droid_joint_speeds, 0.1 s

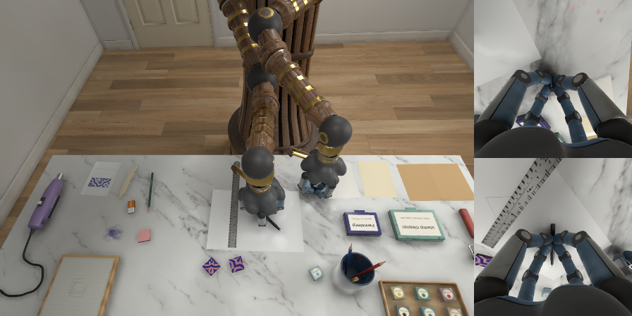R joints -26 57 37 56 -28 -107 -94, 849 -85 20, -3 6 -100, 1 100 6, 7, tips 0 -14 176, 13 1 177, 1 13 177, -14 -2 176. L joints -51 84 101 82 -85 -78 -10, 760 94 22, 0 -1 -100, -93 -37 0, 8, tips 0 14 179, 18 0 176, 0 -13 178, -11 0 178. Torso joints 223. Camera 1258 -102 852, -60 -7 -80, -5 100 -6

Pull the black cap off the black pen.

[0.00, 0.00, 0.00, 0.00, 0.00, 0.00, 0.00, 0.90, 0.000, -0.009, -0.001, 0.000, 0.000, 0.000, 0.000, 0.000, 0.000, 0.000, 0.000, 0.000, 0.00, 0.00, 0.00, 0.00, 0.00, 0.00, 0.00, 0.94, 0.000, 0.020, -0.004, 0.000, 0.000, 0.000, 0.000, 0.000, 0.000, 0.000, 0.000, 0.000, 0.000]
